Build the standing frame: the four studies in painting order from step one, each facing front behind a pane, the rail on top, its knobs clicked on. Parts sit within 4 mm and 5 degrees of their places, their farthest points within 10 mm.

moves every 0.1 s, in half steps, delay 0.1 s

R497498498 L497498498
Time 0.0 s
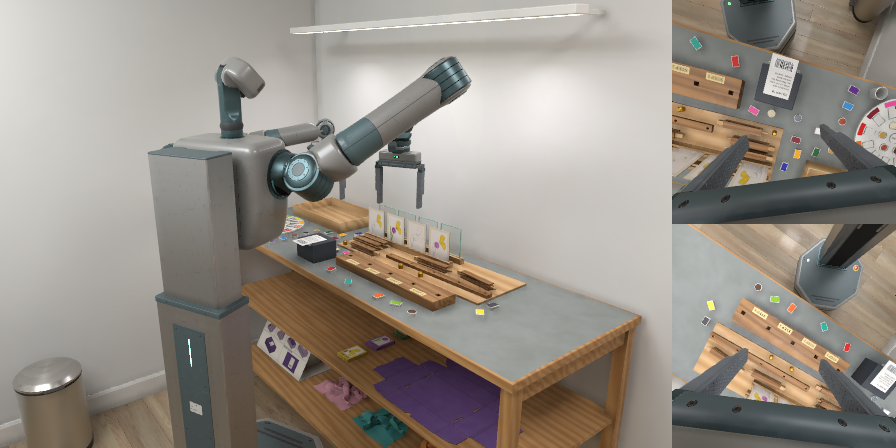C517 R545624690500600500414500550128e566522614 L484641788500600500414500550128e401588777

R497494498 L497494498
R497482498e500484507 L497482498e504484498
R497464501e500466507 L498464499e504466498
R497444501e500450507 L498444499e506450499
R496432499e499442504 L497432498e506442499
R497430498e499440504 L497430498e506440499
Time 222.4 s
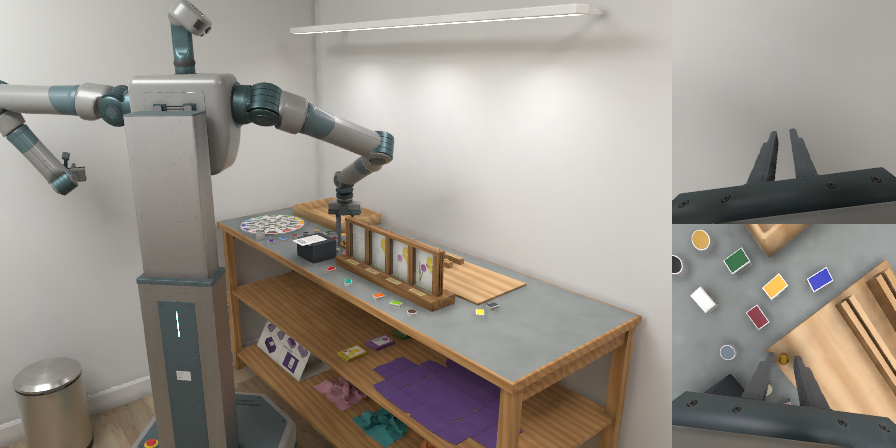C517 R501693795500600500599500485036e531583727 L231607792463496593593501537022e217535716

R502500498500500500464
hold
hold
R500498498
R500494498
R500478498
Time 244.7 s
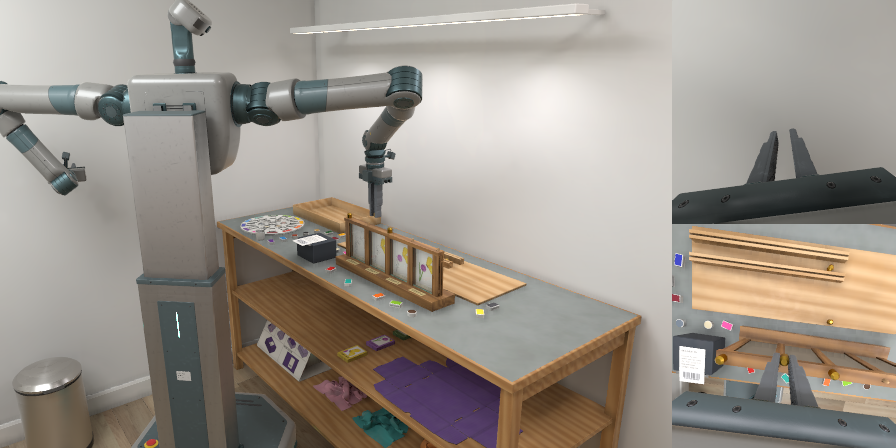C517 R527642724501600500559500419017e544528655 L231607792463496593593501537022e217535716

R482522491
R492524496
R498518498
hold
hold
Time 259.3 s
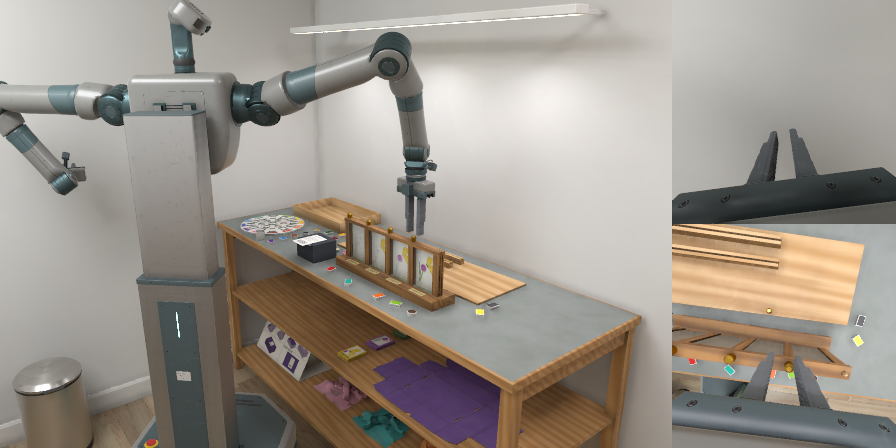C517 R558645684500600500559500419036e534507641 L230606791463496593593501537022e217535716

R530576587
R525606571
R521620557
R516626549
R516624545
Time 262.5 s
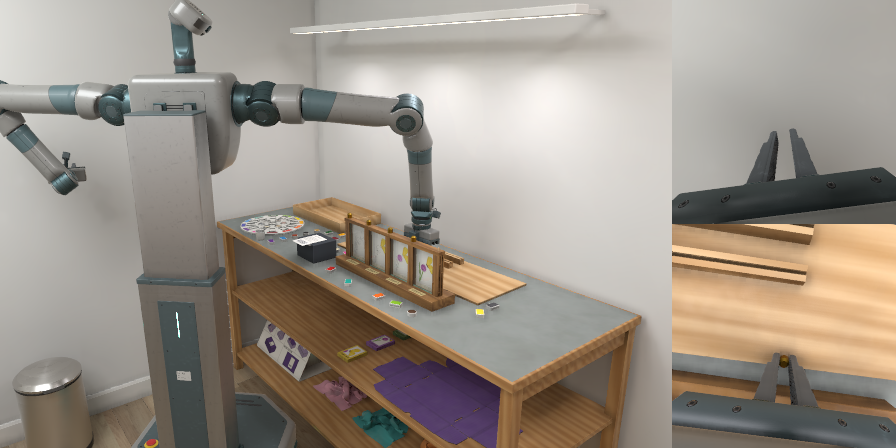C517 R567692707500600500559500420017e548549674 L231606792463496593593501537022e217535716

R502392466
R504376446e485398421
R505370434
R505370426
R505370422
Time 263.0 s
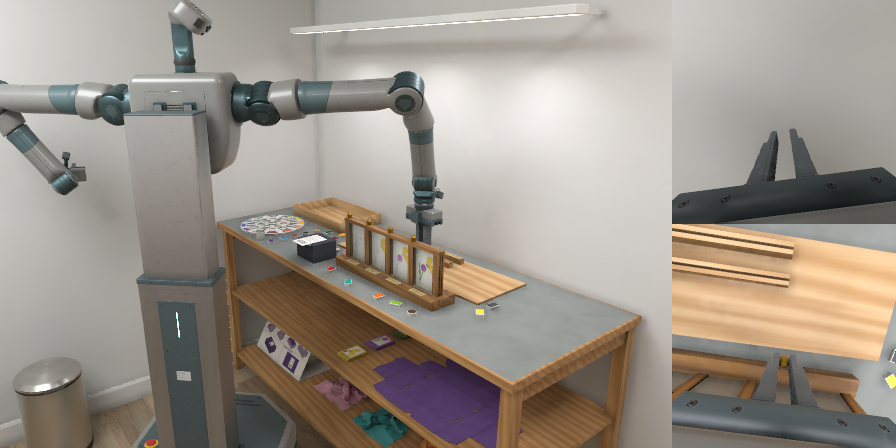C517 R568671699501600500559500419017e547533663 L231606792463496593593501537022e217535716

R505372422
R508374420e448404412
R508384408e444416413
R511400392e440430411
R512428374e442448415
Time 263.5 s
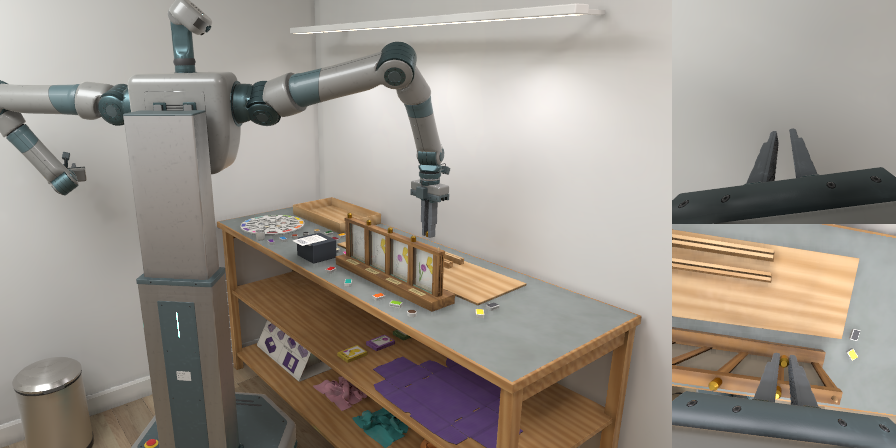C517 R570647683500600500559500420017e538513646 L231606792463496593593501537022e217535716

R514456364e448470420
R514478370e455488428
R513494384e465502440
R510508414e478508461
R507518444e491514480
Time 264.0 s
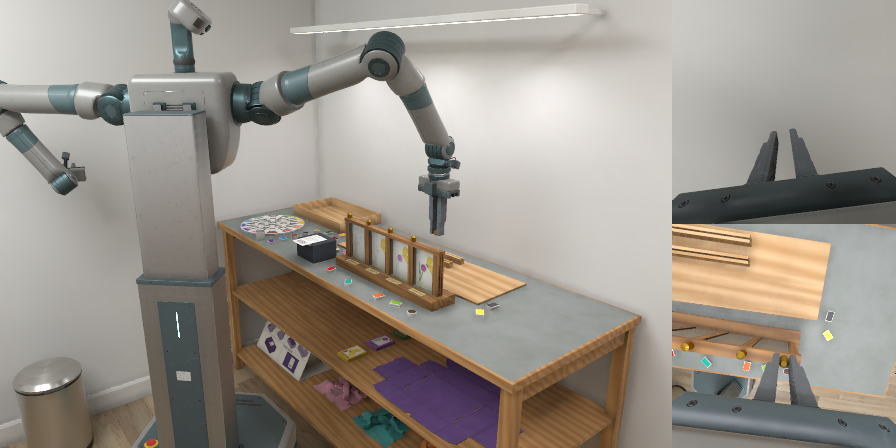C517 R572640659500600501559501420017e528507630 L231606791463496593593501537022e217535716

R503528472e502518494
R501530486
R500524496
hold
hold
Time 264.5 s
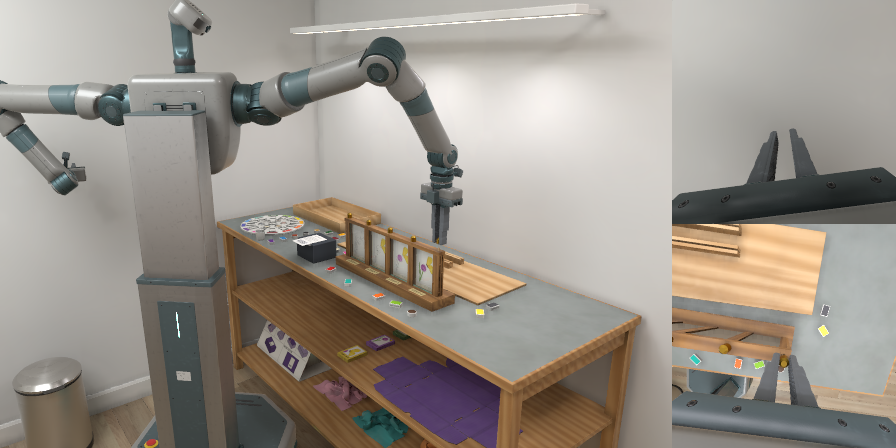C517 R573645654500600500559500419017e528510628 L231606792463496593593501537022e217535716

hold
hold
R506496504500502500500
R514492507
R514492509
R510494504500502500500
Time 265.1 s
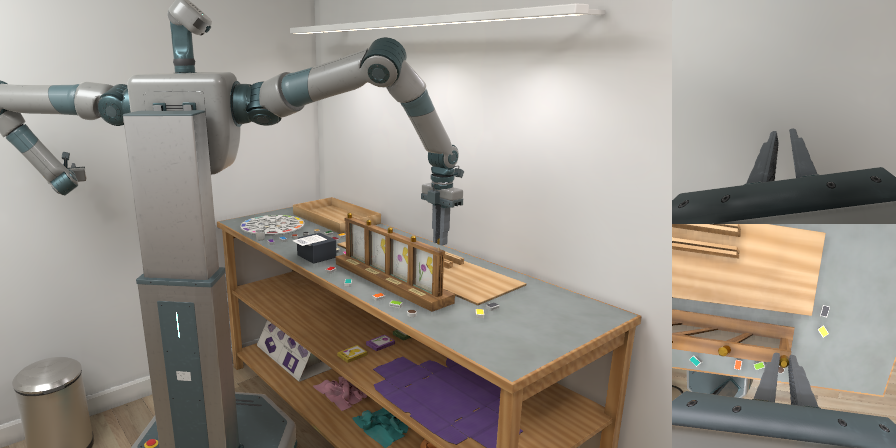C517 R574645655500600500559500419017e528511628 L231606792463496593593501537022e217535716

hold
hold
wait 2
R498504498
R496508496
R496512494
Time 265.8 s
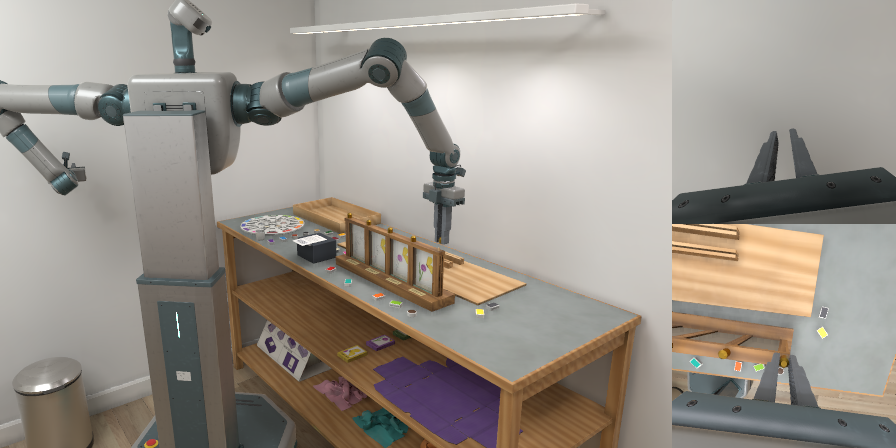C517 R575645655500600500558500419017e529511629 L231606792463496593593501537022e217535716

R496510494
hold
R496504496
R498506498
R498510500
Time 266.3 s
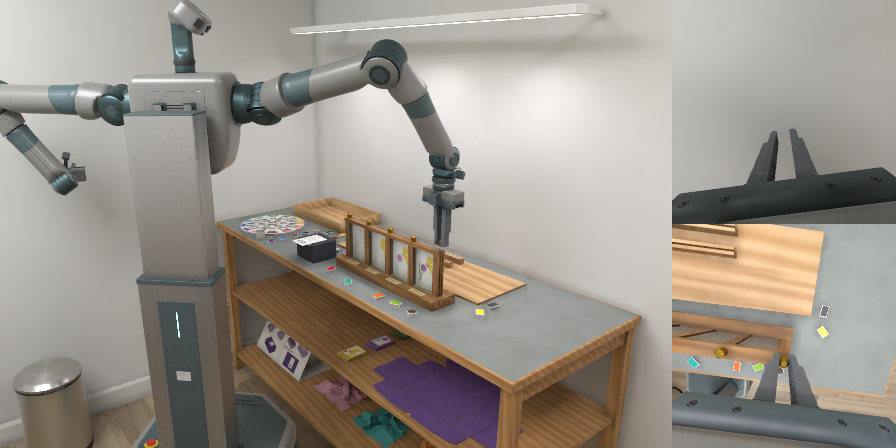C517 R574646654500600500558500419017e529512629 L231606792463496593593501537022e217535716

R502512502
R504514504
R504512506
R500516506
R498520506
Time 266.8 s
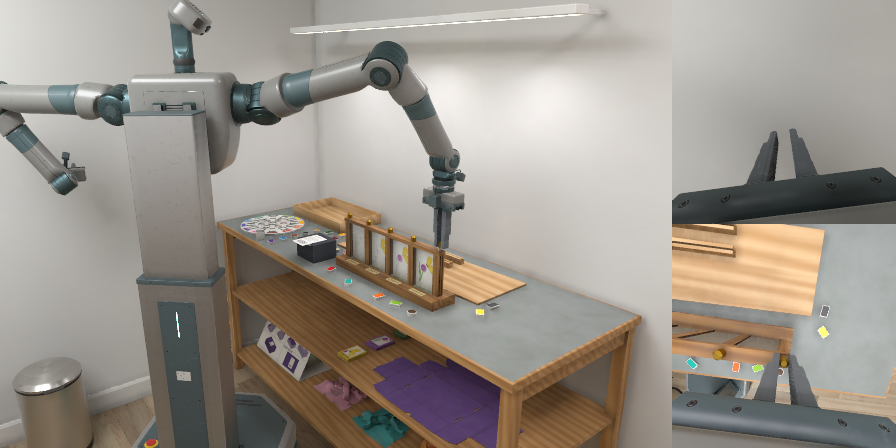C517 R575648654500600500558500419017e530513629 L230606792463496593593501537022e217535716

R498524506
R498526504
R496526504
R494520502
R490524504
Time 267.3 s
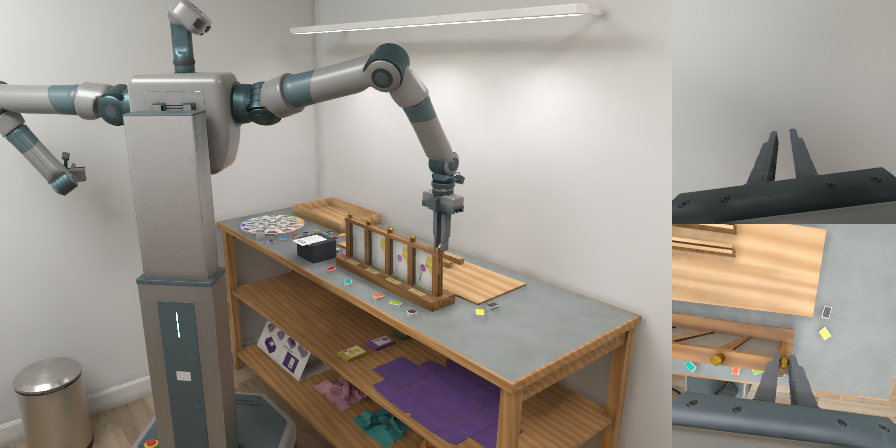C517 R575650655500600500558500419017e531514631 L231606792463496593593501537022e217535716

R490528504
hold
hold
R504504500500500500500
R502502498500500502500
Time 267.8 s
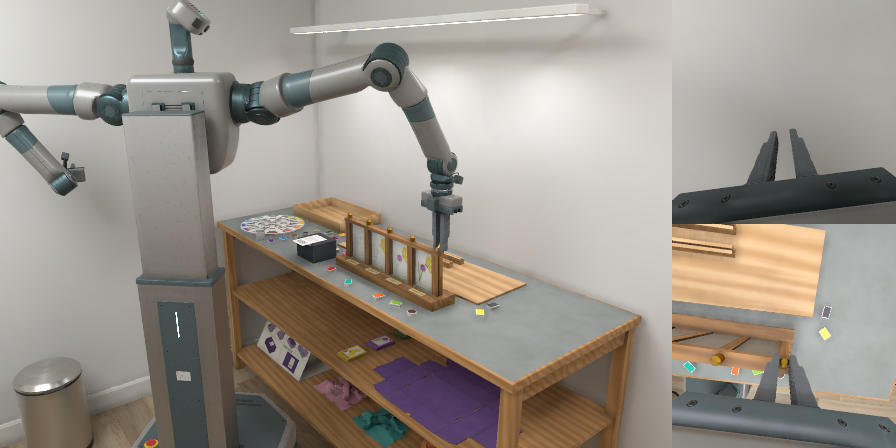C517 R574651655501600500558500418017e531514631 L230607792463496593593500537022e217535716

hold
hold
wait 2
R500498500
hold
hold
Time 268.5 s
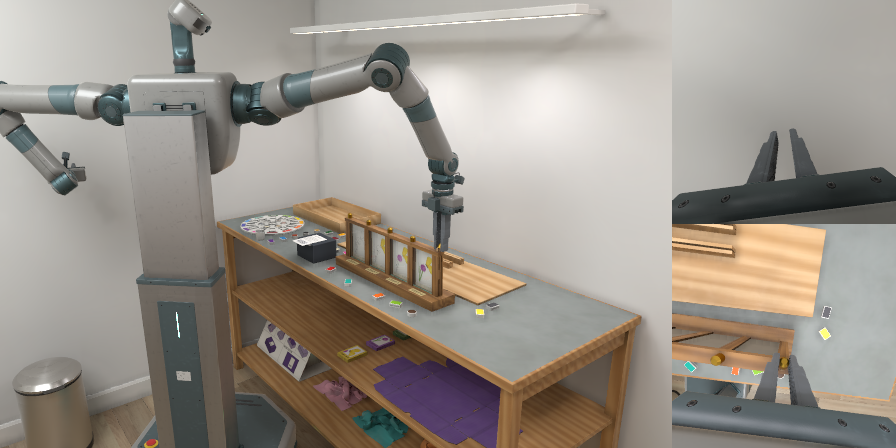C517 R574651655501600501558500418017e531514631 L231606792463496593593501537022e217535716

hold
R498500498500500500519
hold
hold
R500498500
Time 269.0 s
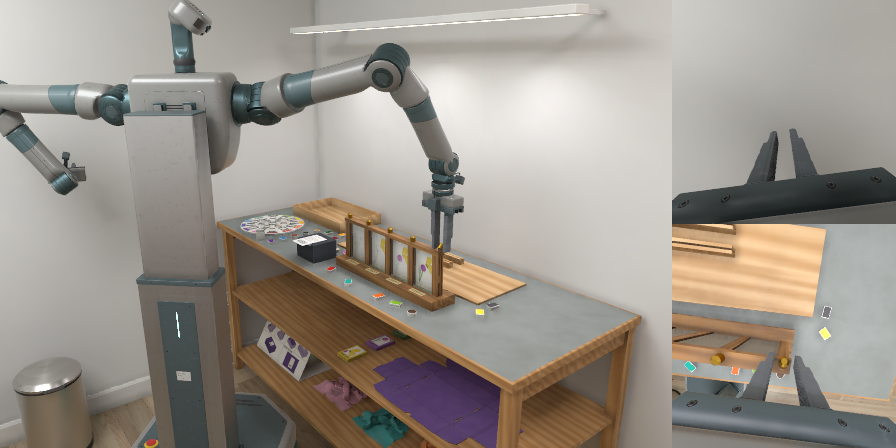C517 R575651655500600500558500418036e531514631 L231606792463496593593501537022e217535716

hold
R500488500
R498478498
R498468496
R498464494
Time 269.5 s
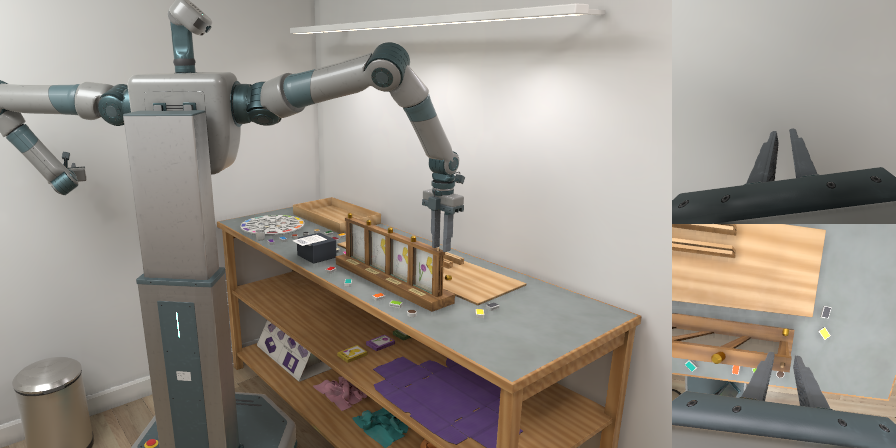C517 R575649655500600500558500418036e530513631 L231606792463496593593501537022e217535716

R500470496
hold
hold
R500496500500500500464 L500500500
hold
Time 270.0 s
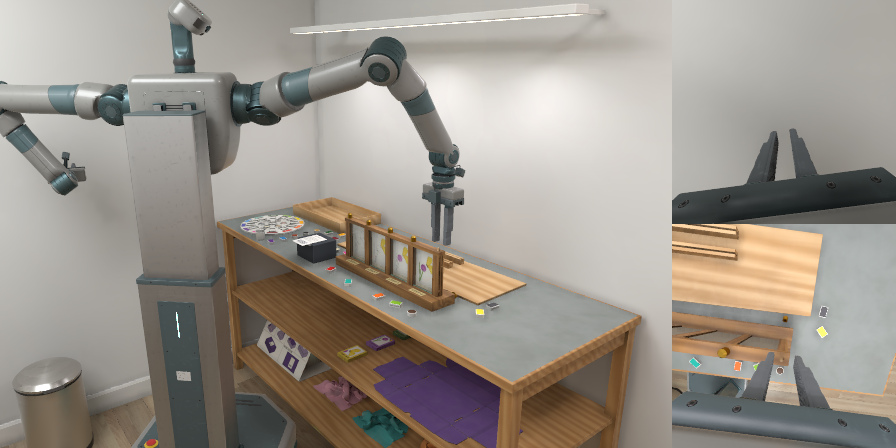C517 R574645654500600500558500418036e529510629 L231606792463496593593501537022e217535716

R500498498
hold
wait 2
R500500500
R500504500
R500510500
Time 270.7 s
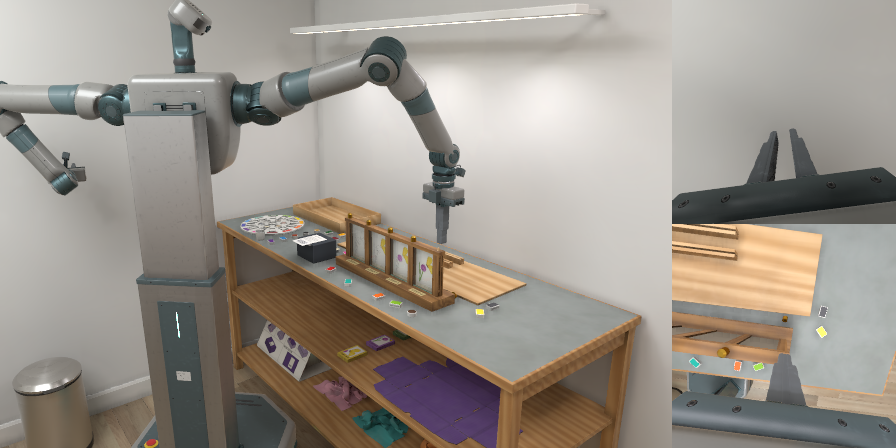C517 R575644654500600500558500418000e528510629 L231606792463496593593501537022e217535716

R498514502
R496518504500498502500
R492518504
R492520504
R490520504500498502500
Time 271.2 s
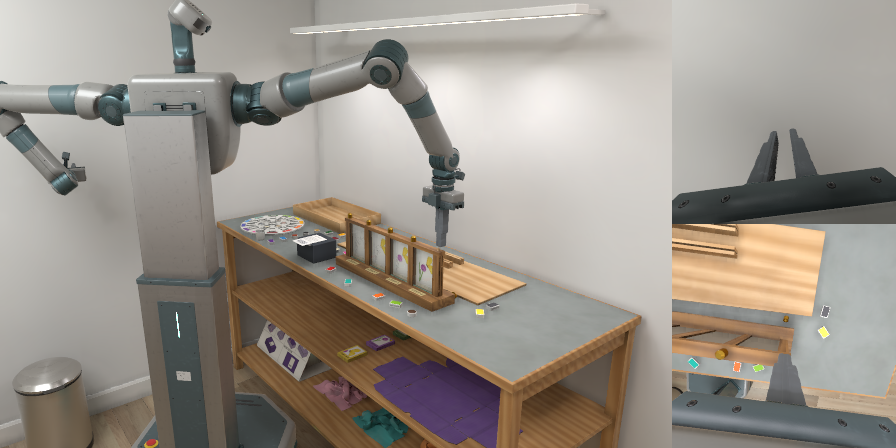C517 R574648655500600500558500419000e530512630 L231606792463496593593501537022e217535716

R492520504
R492520504
hold
hold
hold
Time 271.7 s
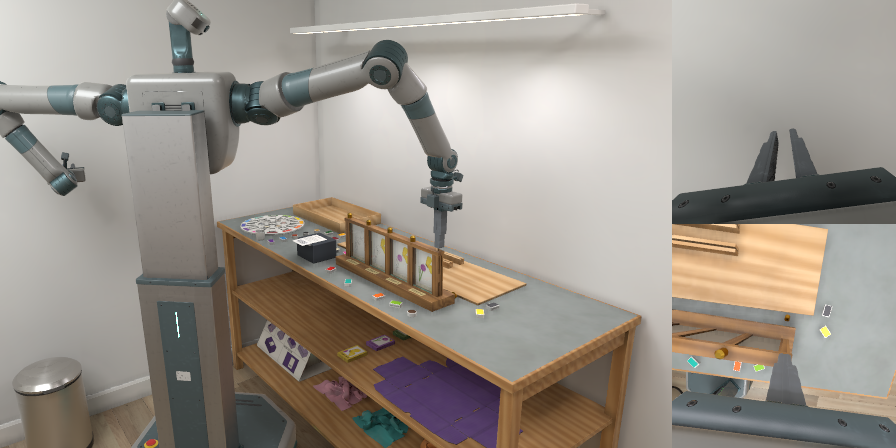C517 R573648655500600500559500419000e530513631 L230607792463496593593500537022e217535716

R498508500500500500500
R498496498500502500500
R498478498e487484487
R504460502500502500536
R525450515500502502500
R545456532498504504500
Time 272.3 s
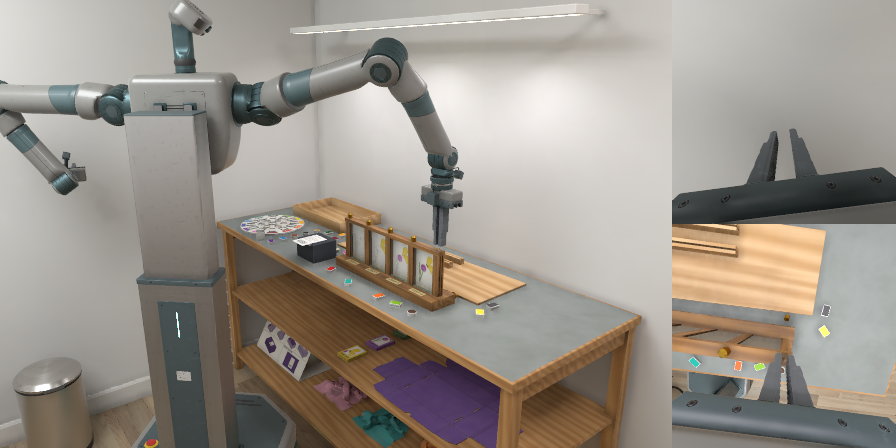C517 R573645655500600500558500419025e529511630 L231606792463496593593501537022e217535716

R556502539494508510500
R552556536491510514500
R541602530489512518500
R531626521489512518500
R523632517489512518500
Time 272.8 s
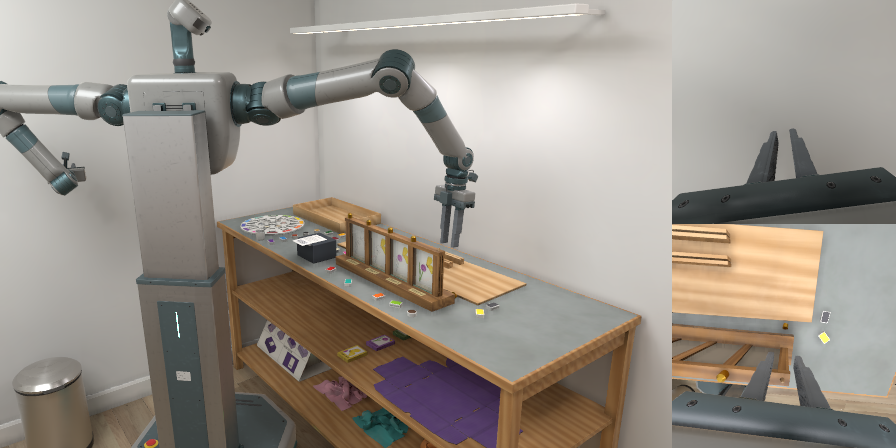C517 R582651661491600496553501415036e536518638 L231606792463496593593501537022e217535716

R519632515489512516500
R517622513489510514500
R519612513490508510500
R519594513492504508500
R518576511494504504500e513594615
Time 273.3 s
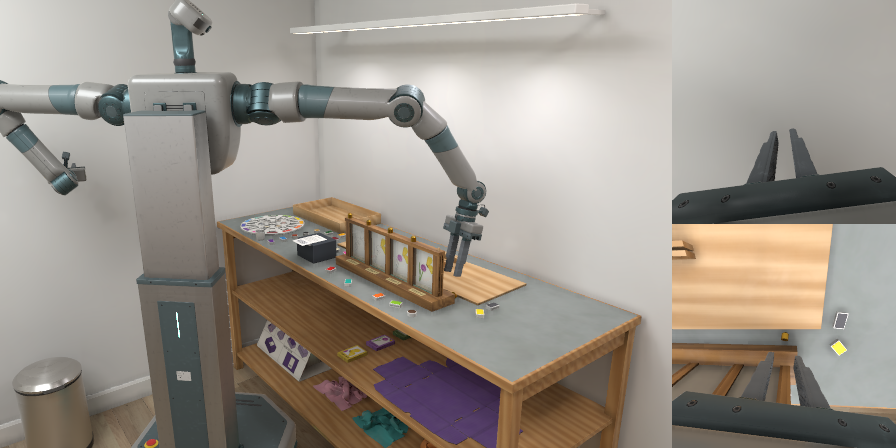C517 R586676664480597490547501412036e547542661 L231606792463496593593501537022e217535716

R514552507e505570574
R506530502e501542532
R500512498500500500500
hold
hold
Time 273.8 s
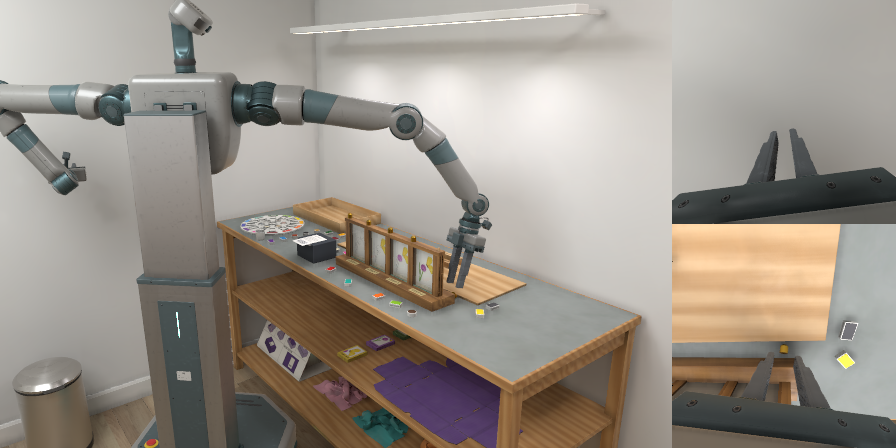C517 R588685665478597488546500411036e548555676 L231606792463496593593501537022e217535716

hold
R500502500
R500516500500498498500
R500530502
R500540502500496498500
R500542502e491548514
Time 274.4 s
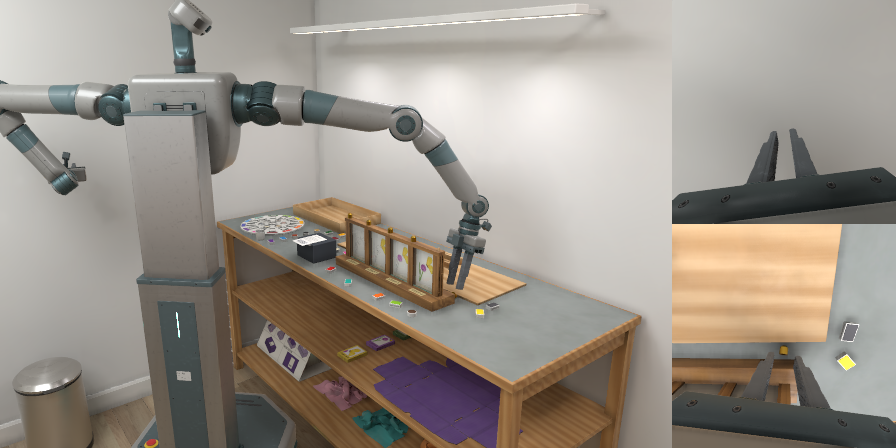C517 R588687665478597488546500411036e548557677 L231606792463496593593501537022e217535716

R500538500e492546506
R498532498502498500500
R496522498
R498510498
hold
